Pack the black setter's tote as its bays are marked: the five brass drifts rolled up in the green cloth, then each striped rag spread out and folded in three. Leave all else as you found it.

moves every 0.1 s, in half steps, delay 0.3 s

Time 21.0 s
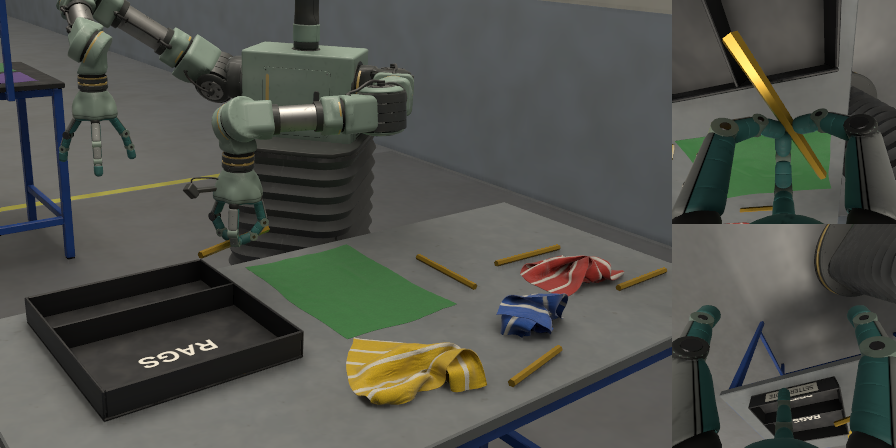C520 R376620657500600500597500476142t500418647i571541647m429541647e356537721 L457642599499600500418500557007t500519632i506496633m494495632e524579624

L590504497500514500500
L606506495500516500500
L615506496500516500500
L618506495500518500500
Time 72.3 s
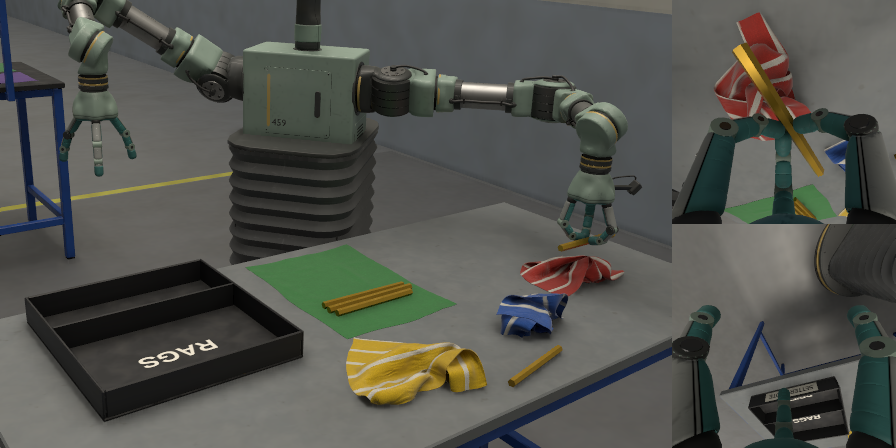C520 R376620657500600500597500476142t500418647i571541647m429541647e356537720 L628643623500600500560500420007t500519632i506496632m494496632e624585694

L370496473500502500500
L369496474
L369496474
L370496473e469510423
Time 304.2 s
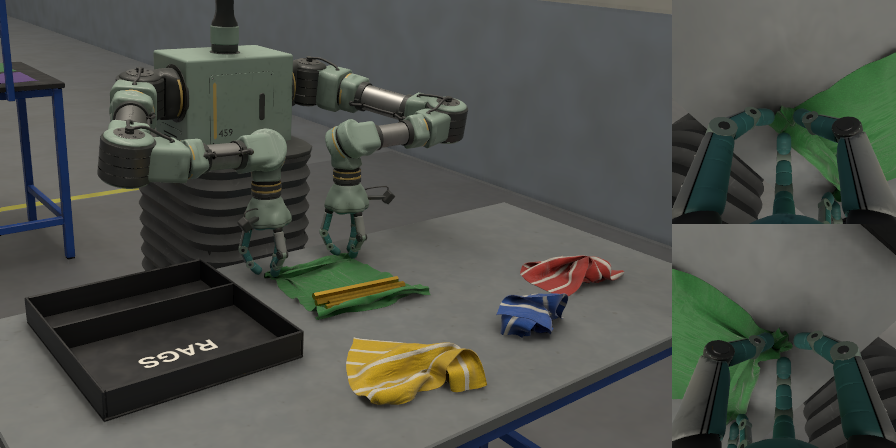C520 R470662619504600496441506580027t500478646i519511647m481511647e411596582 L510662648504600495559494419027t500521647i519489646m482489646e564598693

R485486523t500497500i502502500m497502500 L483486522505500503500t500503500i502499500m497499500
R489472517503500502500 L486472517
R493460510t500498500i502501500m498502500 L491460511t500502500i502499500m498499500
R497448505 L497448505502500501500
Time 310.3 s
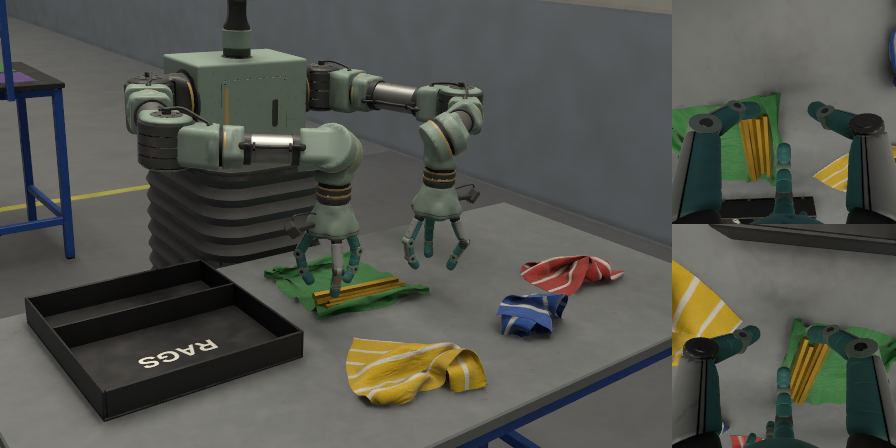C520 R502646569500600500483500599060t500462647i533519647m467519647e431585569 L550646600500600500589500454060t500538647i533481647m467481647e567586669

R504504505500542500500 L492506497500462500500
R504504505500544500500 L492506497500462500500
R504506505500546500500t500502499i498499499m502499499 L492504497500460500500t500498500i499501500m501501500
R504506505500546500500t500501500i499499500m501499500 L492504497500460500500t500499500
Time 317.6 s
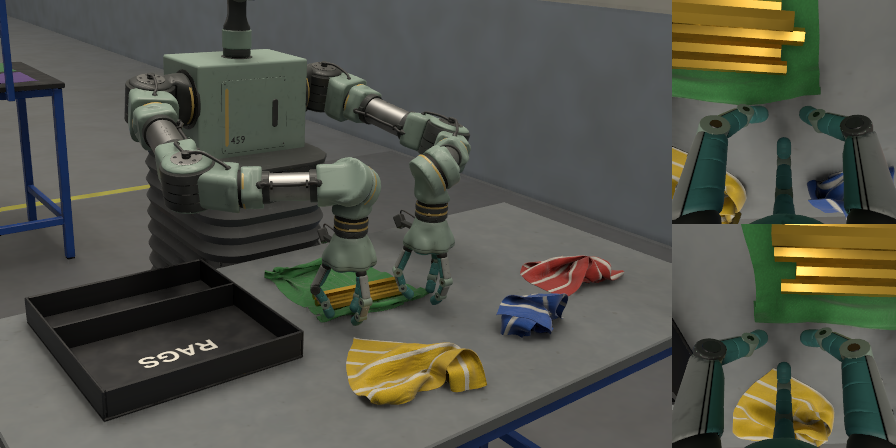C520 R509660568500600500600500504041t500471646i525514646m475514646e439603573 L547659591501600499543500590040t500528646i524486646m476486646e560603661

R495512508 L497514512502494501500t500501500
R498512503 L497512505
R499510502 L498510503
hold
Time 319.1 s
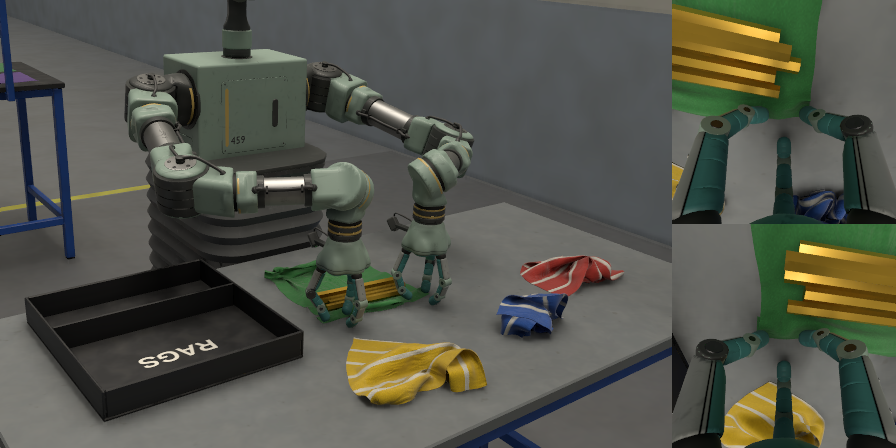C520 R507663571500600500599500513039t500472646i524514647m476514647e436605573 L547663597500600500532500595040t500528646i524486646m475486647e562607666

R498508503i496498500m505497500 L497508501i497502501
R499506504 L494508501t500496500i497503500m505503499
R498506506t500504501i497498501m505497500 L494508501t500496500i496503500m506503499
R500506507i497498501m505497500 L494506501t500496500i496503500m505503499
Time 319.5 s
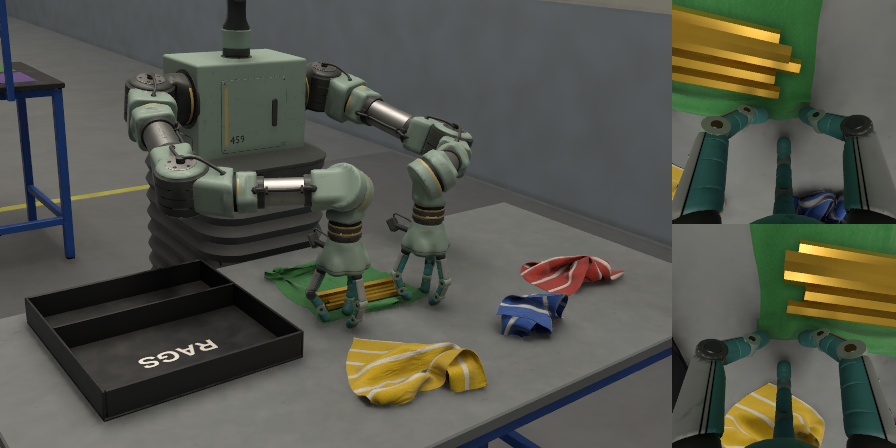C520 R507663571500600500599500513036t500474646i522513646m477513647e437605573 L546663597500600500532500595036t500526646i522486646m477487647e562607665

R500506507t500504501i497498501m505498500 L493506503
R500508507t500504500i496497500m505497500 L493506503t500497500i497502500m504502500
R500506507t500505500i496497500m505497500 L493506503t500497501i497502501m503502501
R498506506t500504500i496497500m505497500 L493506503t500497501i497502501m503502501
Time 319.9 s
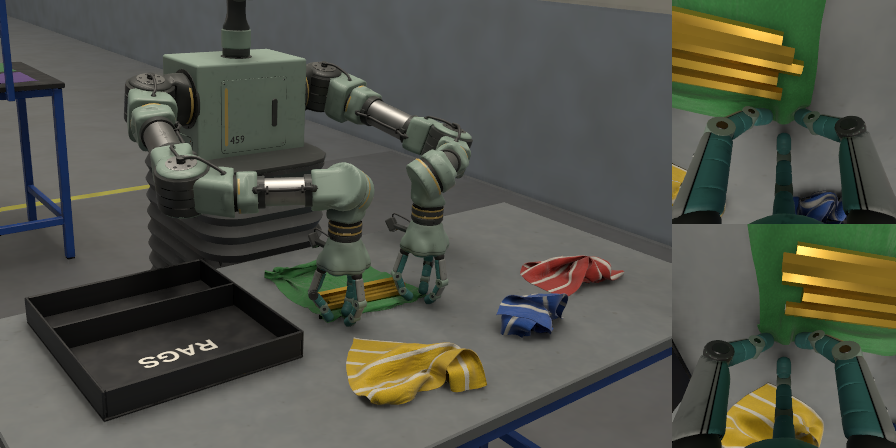C520 R507663571500600500599500513026t500479646i519511646m482510647e437605573 L546663597500600500532500595026t500521646i519489646m483490646e562607665

R498506506t500504500i496498500m505497499 L493506503t500497501i497503500m504503500
R498506506t500504500i496498500m505497499 L493508503t500496501i496503500m505503500
R498506506t500504501i496498500m505497500 L493508503t500496500i496503500m505503499
R500506507i496497500 L493506503t500496500m505503499
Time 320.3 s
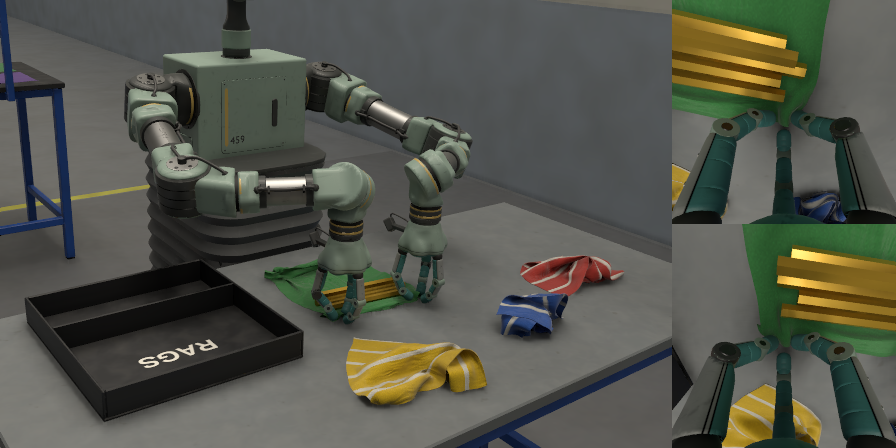C520 R508663572500600500599500513015t500485646i515508646m488507647e437605573 L545663597500600500532500595018t500517646i515490647m486492647e562607665

R500506507i496497500m504498500 L493506503t500496501i496503500m505503500
R500508507t500499500i496496500m505497500 L493506503i496504500m504502500
R500508507i495496500m505497500 Lm505503500
R498506506i500499500m505497500 L496508502t500502500i495504500m506504499
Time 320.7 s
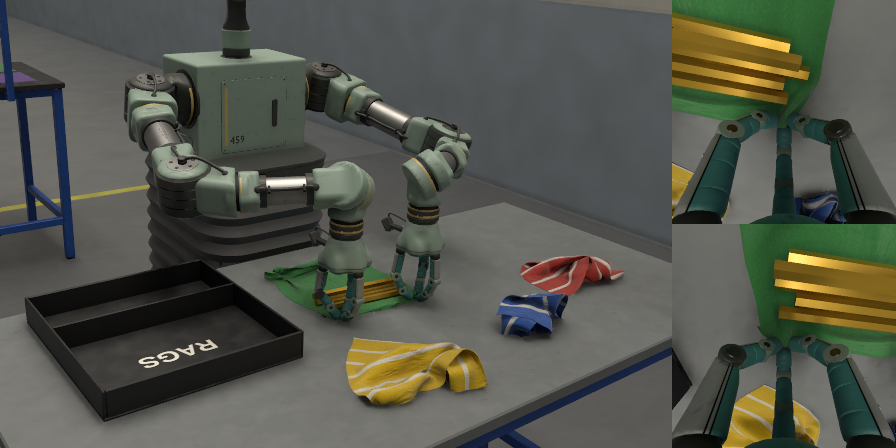C520 R508663573500600500599500513006t500489647i511508647m493504647e437605573 L544663597500600500533500595007t500512646i511492647m492495646e562608665

Rt500510496i489493493m512494492 Lm507504499
Rt500520489i478487483m523489481 Lt500495498i494505496m508505495
R496506502t500527483i470482474m530484471 Lt500484492i482510487m520510485
Rm529484472 Lt500475486i472515477m530516474
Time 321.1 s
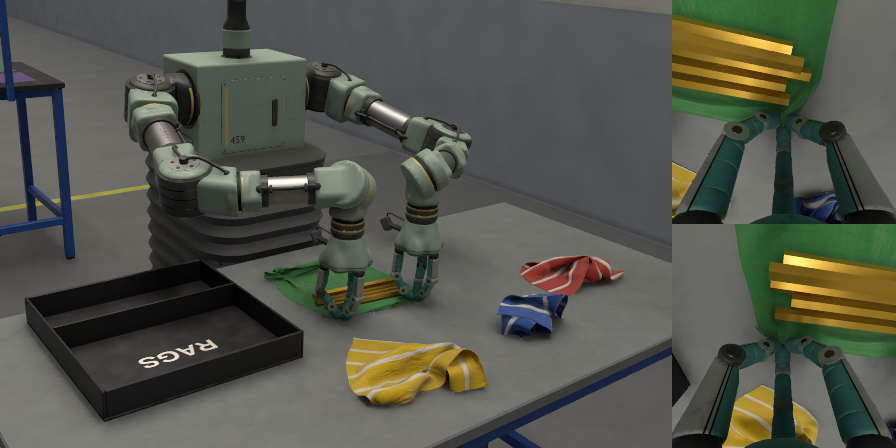C520 R508663574500600500599500513002t500488647i509506647m495501648e438605574 L543663597500600500532500595003t500510647i509494648m493496648e562608665

Rt500523485i472484476 L499508504500500500500t500474483i469517473m533518470
Ri473485477 Li469518473
R497504501
hold
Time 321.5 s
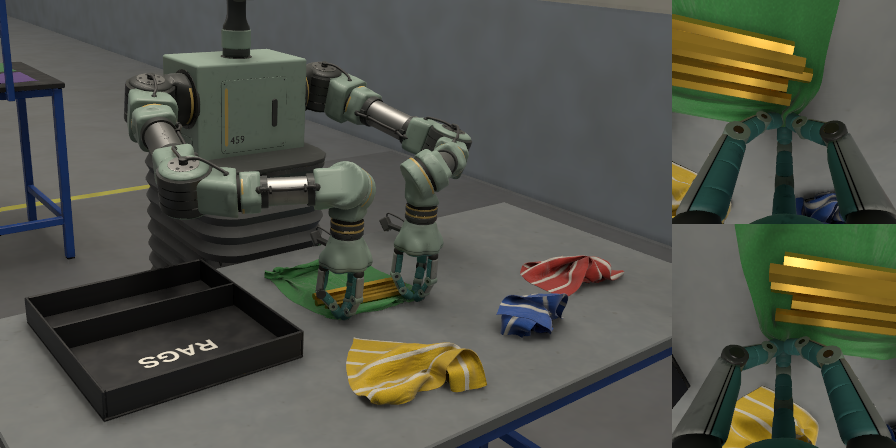C520 R508664574500600500599500513000t500492645i506503645m497501646e438606574 L543663597500600500532500595001t500509646i509495647m494497648e561608665

hold
R497502501 L499504504
R496498502 L499502504500502500500
R496494502500498500500 L499498504
R496488502 L498492503500504500500
R497484505500496500500 L497488505500506500500
R497480505 L497484505
R497480505500496500500 L497482505500506500500
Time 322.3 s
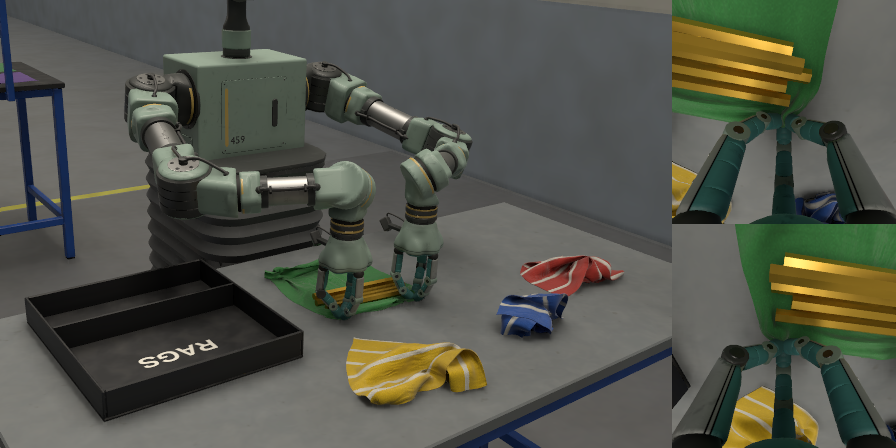C520 R508663574500600500599500513000t500493645i506502645m496502647e437606573 L543663597500600499533500594001t500509646i509495647m494497648e562608665

R495480504 L497480505500506500500
R496480502 L498480503500506500500
R498482503500498500500 L498480503500506500500
R498482503500496500500 L498482503
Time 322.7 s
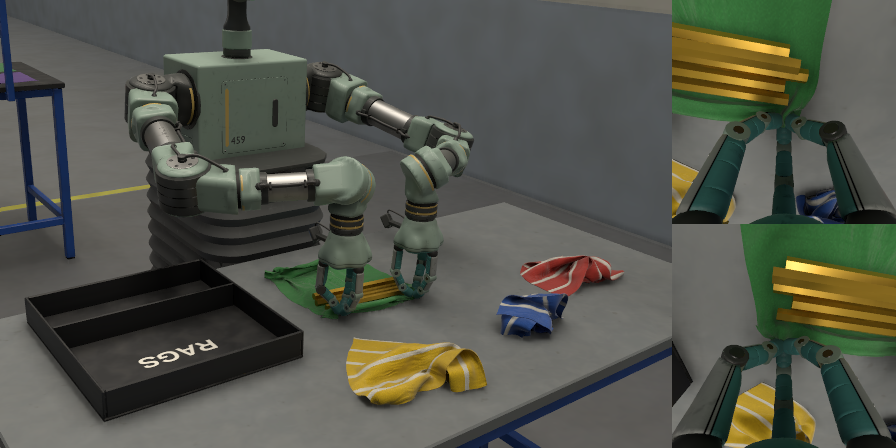C520 R508661575500600500599500515000t500493645i506502645m497502647e437604573 L543661597500600500536500593001t500509646i509495647m494497648e562606665

R497484505 L498484503502504501500
L498488503
R498492503 L499490502500502500500
R499494502
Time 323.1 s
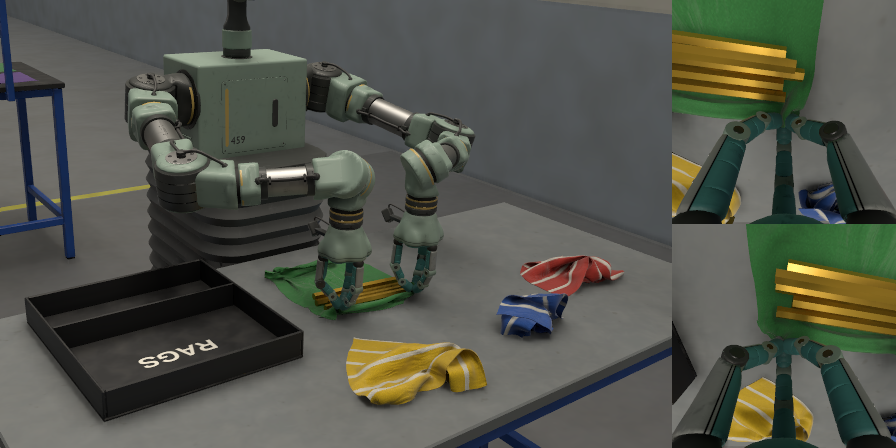C520 R507658575500600500599500517000t500493645i506502645m497502647e437602572 L543658598500600500539500592001t500509646i509495647m494497648e563604665

Rt500517490i479489484m524487480
Rt500510494i487493491m517491488
Rt500504497i495497496m508496494
Rt500499499i500500499m503499497
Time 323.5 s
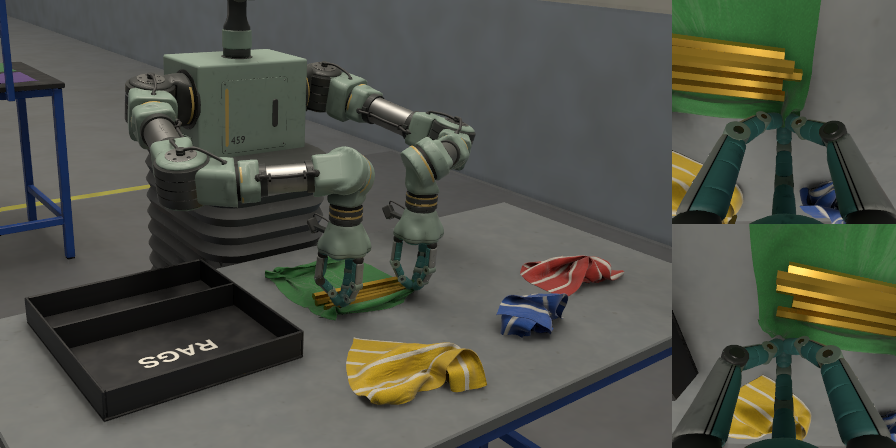C520 R507657575500600500598500518000t500493645i506502645m497502647e437601572 L543657598500600500540500592001t500509646i509495647m495497648e563604665

Ri500500499
R499498502500498500500m503498498
R499496502500496500500t500499501i502501502m499501501
R499496502500490500500t500497501i504503502m493504501
R499494502500480500500i503502501
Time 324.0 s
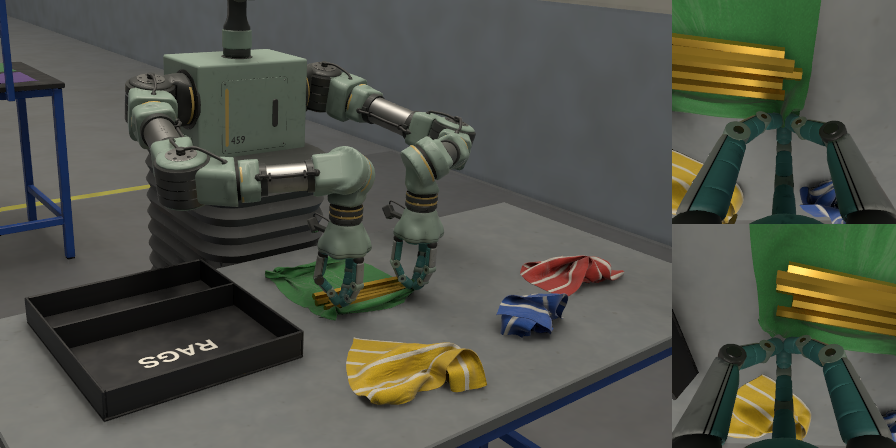C520 R507657575500600500598500518000t500490645i509503645m496503646e437601572 L543657598500600500540500592001t500509646i509495647m495497648e563604665

R499494502500470500500t500496500i503503500m493504500
R497492501500462500500t500498500m496502500
R497492501500458500500t500496500i503503500m496502500
R499492502500458500500
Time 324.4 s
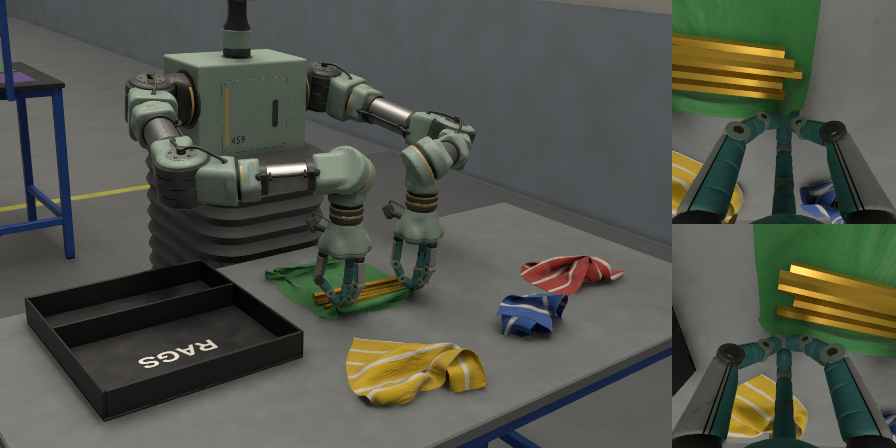C520 R507657575500600500597500524009t500487646i512505647m490506647e437600572 L543657598500600500540500592001t500509646i509495647m495497648e563604665

R499492502498456499500t500496500i503502500m496502500
R499490502498456499500
R499490502500456500500t500496500i503502500m496502500
R499492502500456500500t500498500
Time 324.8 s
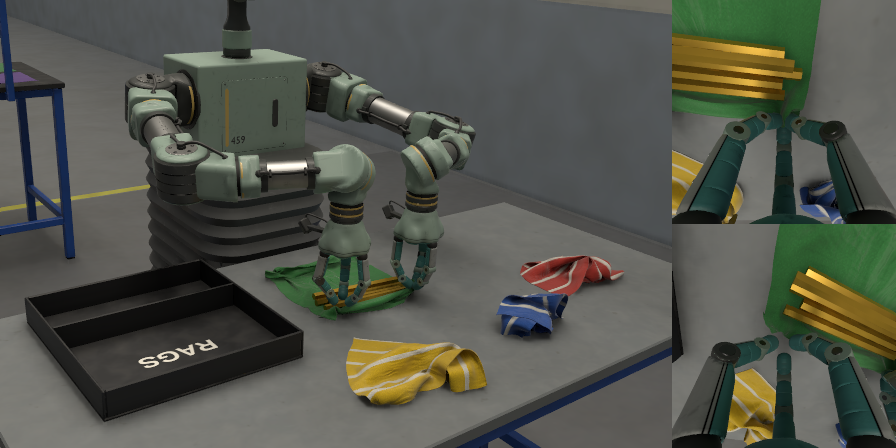C520 R507656575500600500590500543016t500484646i514508646m487508647e437599572 L543657598500600500540500592001t500509646i509495647m495497648e563604665

R499492502500456500500t500496500i504503500m496502500
R499492502500456500500
R499492502500456500500t500496500i504503500m496502500
R499494502500456500500t500497500m497502500
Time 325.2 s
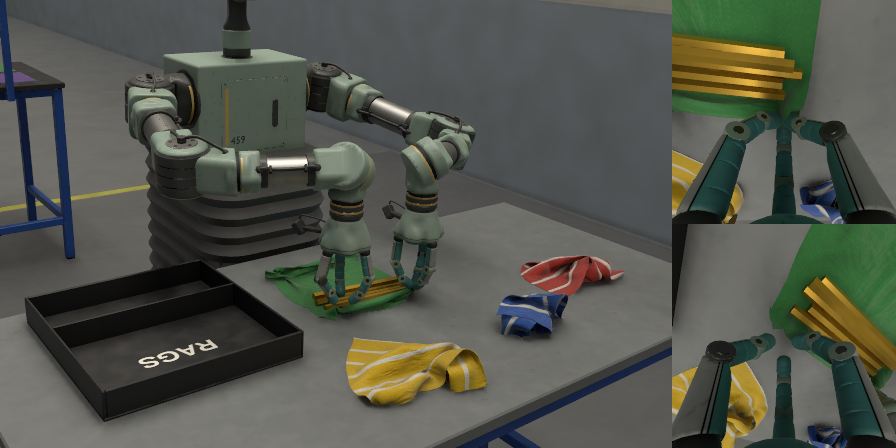C520 R507655575500600500577500564024t500480646i517509646m483510647e437596572 L543657598500600500540500592001t500509646i509495647m494497648e563604665

R499494502500456500500t500496500i503502500m497502500
R499494502500456500500
R499496502500456500500
R499498502500456500500
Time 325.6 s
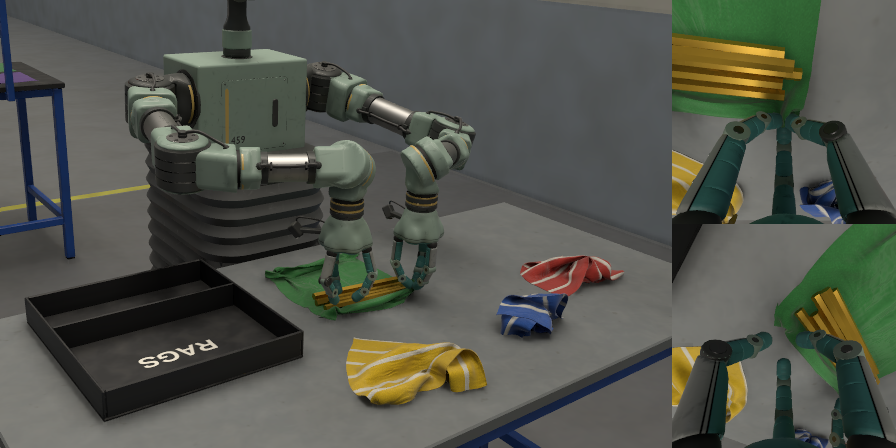C520 R507654575500600500558500581032t500476646i521512646m479512647e437594572 L543657598500600500540500592001t500509646i509495647m494497648e563604665

R499498502500456500500i501500500m499501499
R499500502500458500500m499501499
R499500502498458499500m499501500
R498502503498456499500
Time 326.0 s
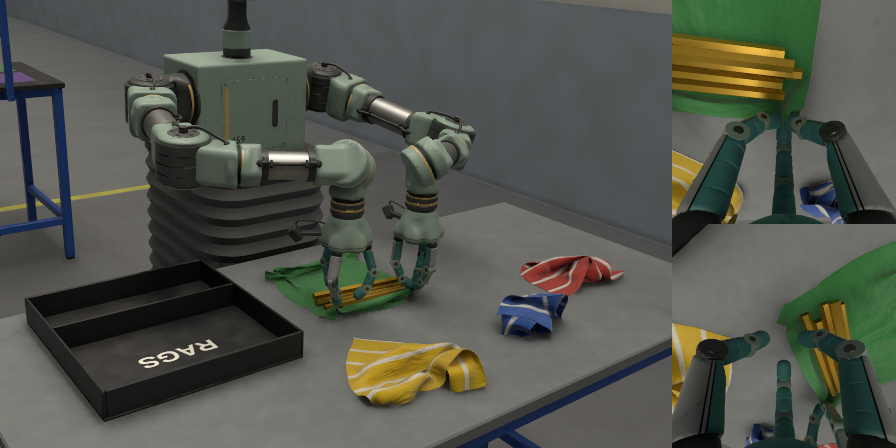C520 R508654575500600500534500594037t500473646i523513646m477513647e437592571 L543657598500600500540500592001t500509646i509495647m495497648e563604665

R498502503500456500500t500499500i501501500
R498502503500456500500
R499502502500456500500
R498504503500456500500
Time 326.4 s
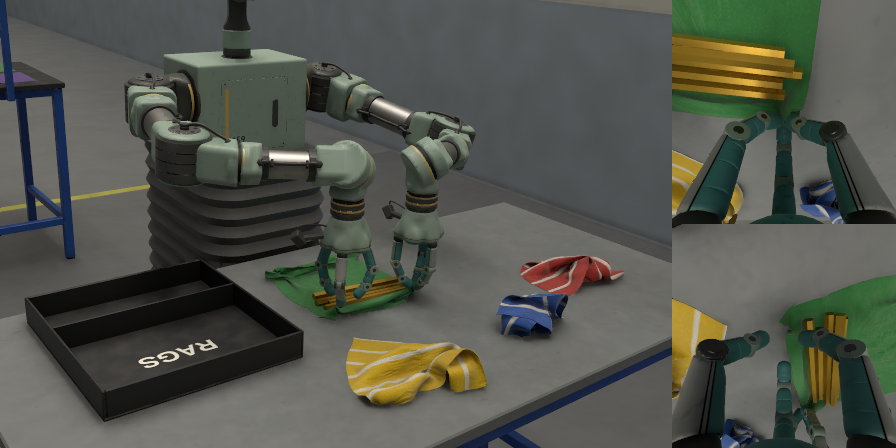C520 R508655575500600500510500600039t500473646i524513646m476514646e437591571 L543657598500600500540500592001t500509646i509495647m495497648e563604665

R498504503500456500500t500499500m499500500
R498504503500456500500
R498504503500456500500
R498502503500458500500
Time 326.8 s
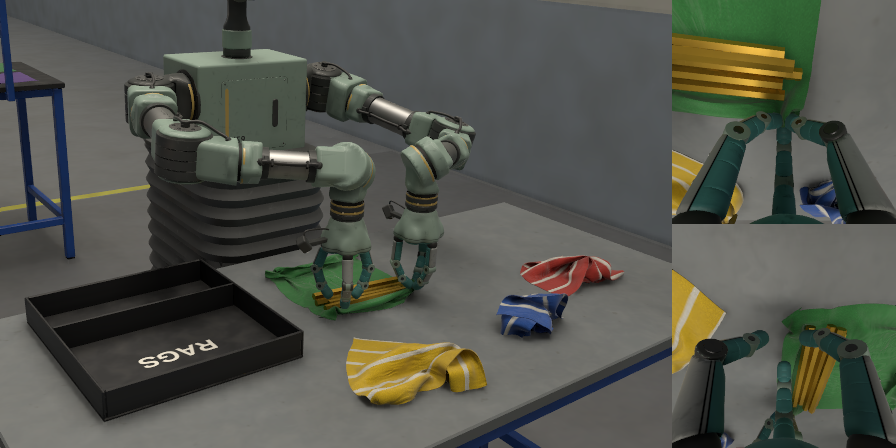C520 R508655575500600500488500599040t500472646i524514646m476514647e437590571 L543657598500600500540500592001t500509646i509495647m495497648e563604665

R499502502500460500500
R499500502500468500500
R499500502500478500500
R498498503500488500500
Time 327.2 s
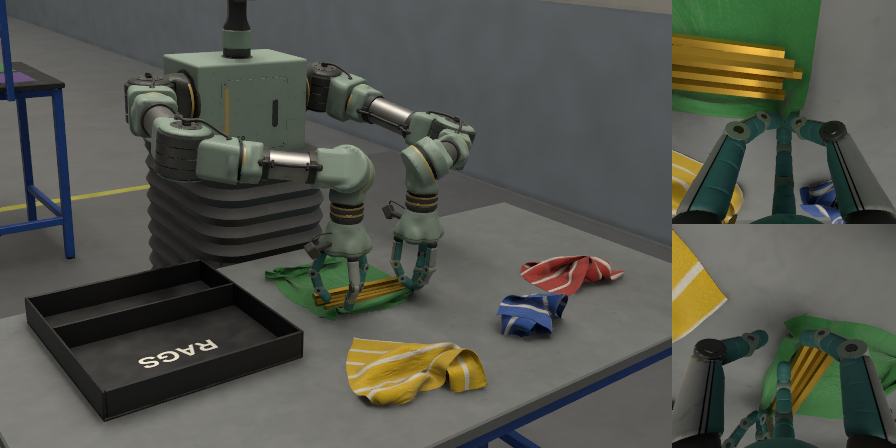C520 R507657575500600500464500593041t500471646i524514646m475514647e437589571 L543657598500600500540500592001t500509646i509495647m494497648e563604665

hold
hold
hold
R499502502
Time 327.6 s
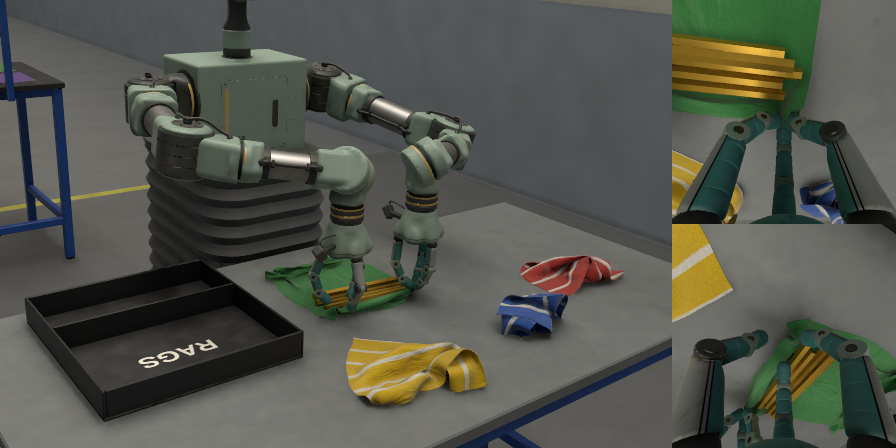C520 R508657575500600500450500587041t500471646i524514646m475514647e438589572 L543657598500600500540500592001t500509646i509495647m494497648e563604665

R499506502
R499512502
R497514501
R497518501
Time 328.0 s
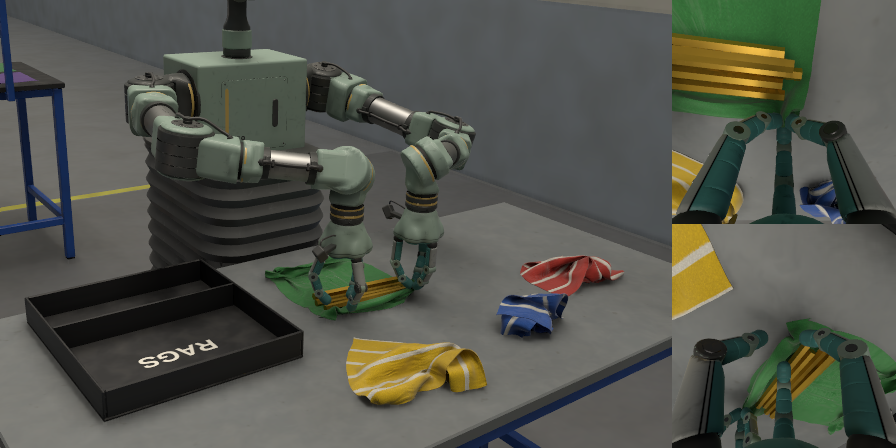C520 R508657575500600500450500586041t500471646i524514646m475514647e438589572 L543657598500600500540500592001t500509646i509495647m494497648e563604665

R497518501499500497500
R499516502
R499512502
hold
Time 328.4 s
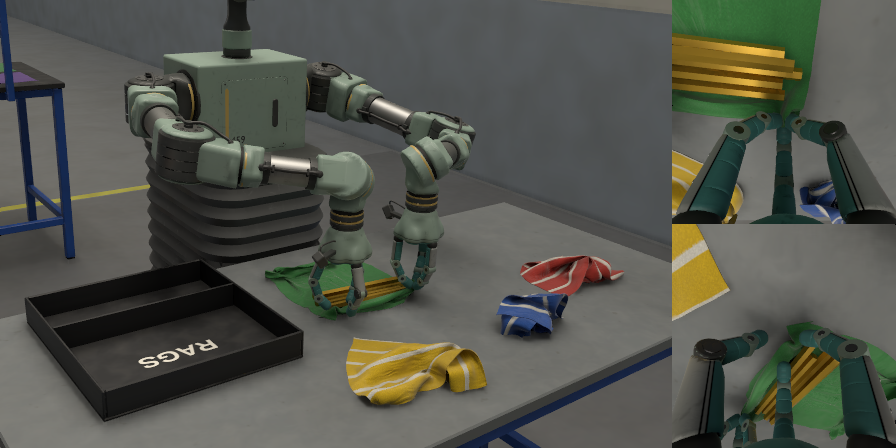C520 R508660575500600500450500586041t500471646i524514646m475514647e438590572 L543657598500600500540500592001t500509646i509495647m494497648e563604665

R499502502
hold
hold
hold
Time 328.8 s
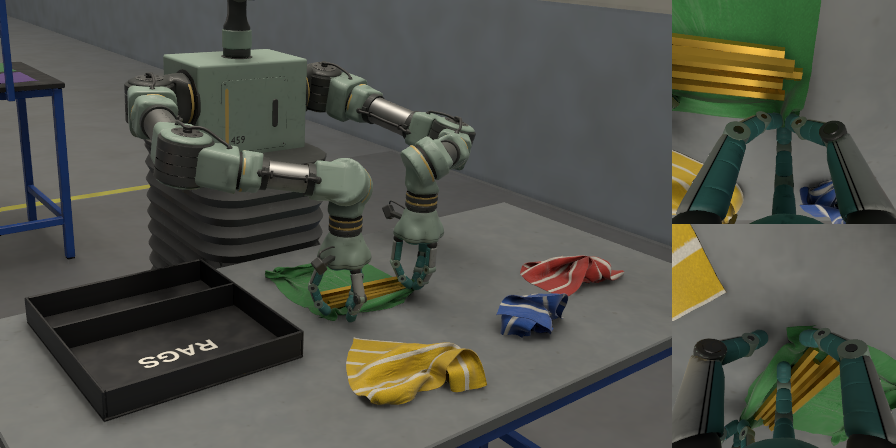C520 R508662575501600500450500586041t500471646i524514646m475514647e437592572 L543657598500600500540500592001t500509646i509495647m494497648e563604665

R499498502
R499502502
R499504502
R499506502
R498508503
R498508503
Rt500504500i497498500m504498500
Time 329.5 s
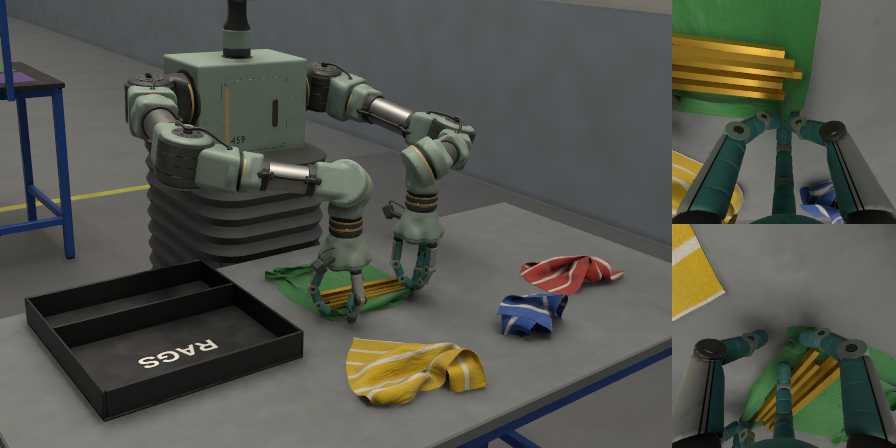C520 R508663575501600500450500586041t500471646i524514646m475514647e437593572 L543657598500600500540500592001t500509646i509495647m494497648e563604665

R496506502
hold
R495506504t500504500i497499501m504498500
Rt500504500
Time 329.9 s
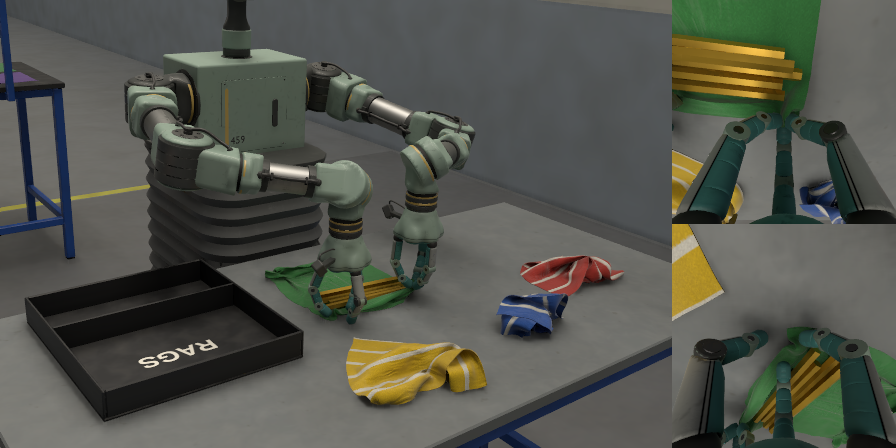C520 R508663575501600500450501586039t500472646i524513646m476513646e438593572 L543657598500600500540500592001t500509646i509495647m495497648e563604665

R495504504i497499501m503499501
R495504504t500504501i497499501m504499501
R495504504t500504501i497499501
R495506504t500504500i497498500m505498500
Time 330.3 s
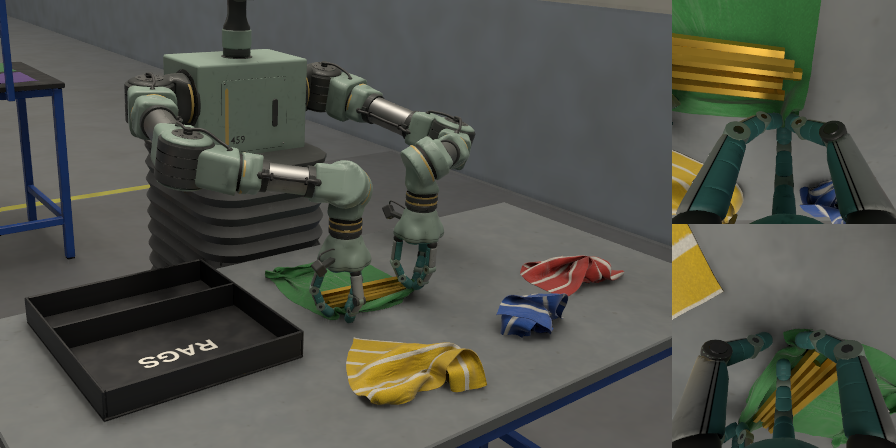C520 R508663575501600500450500586030t500477646i520511646m480511646e437593572 L543657598500600500540500592001t500509646i509495647m495497648e563604665

R493506503t500506500i496498501m505498500
R493506503t500506500m505498500
R493504503499500502500t500505500i496498501m505499500
R493506503t500506500i496498500m506499500
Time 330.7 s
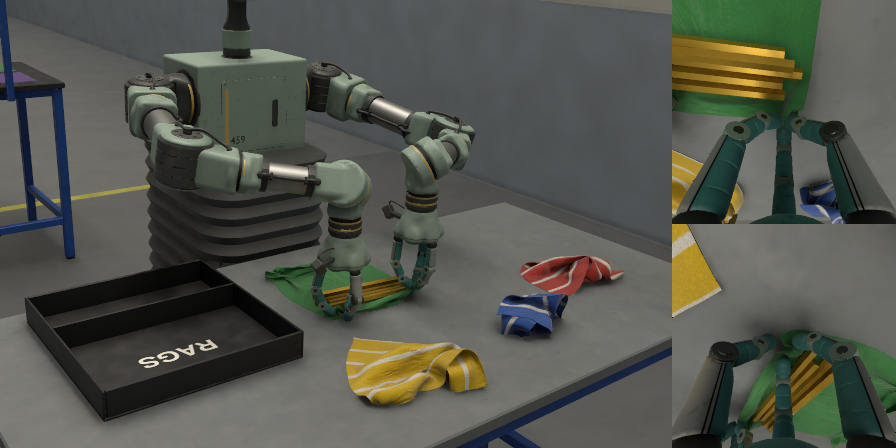C520 R507663576501600500449500586022t500482647i517509646m482509647e437593572 L543657598500600500540500592001t500509646i509495647m495497648e563604665

R495506504t500506500i495498500m502501500
R495506504t500506500i495498500
R493506503t500506500i495498500
Rt500506500i495497500
